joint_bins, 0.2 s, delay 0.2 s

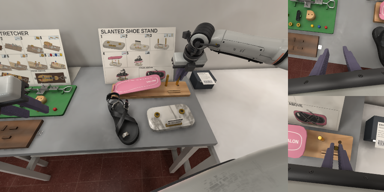R joints 87 60 -87 100 -109 78 56, 551 -350 95, 34 -9 -94, -26 -97 0, 13. L joints 70 54 -52 125 72 -105 -120, 458 240 179, 38 0 -93, 0 -100 0, 45. Torso joints 385. Head -18 48. Camera 145 -25 492, 64 -21 -74, -31 -95 0

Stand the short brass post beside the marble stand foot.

131 124 125 154 126 136 153 15 128 128 128 128 128 128 128 89 129 128 128
